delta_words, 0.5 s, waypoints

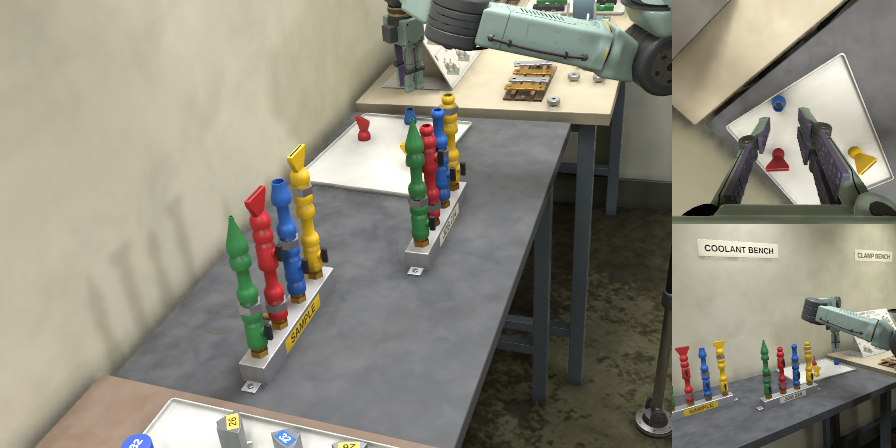R 89 624 1672, 1 100 -1, 51 -1 -86, 35. Base. Camera 717, -6 50 86, 99 12 0

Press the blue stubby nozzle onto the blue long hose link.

R down 16 away 11 tipaway 0 B500500500
